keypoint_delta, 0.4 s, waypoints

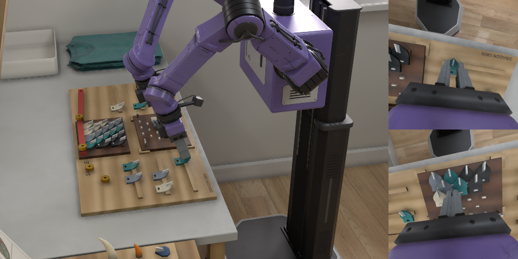R -103 988 1751, 28 96 6, 21 0 -98, 3. L -30 997 1564, 29 96 6, 21 0 -98, 19. Base. Camera 1044, 0 51 86, 100 0 0

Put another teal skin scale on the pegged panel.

R501510500500500496498500505 L500512500501500501500500500 B500500500
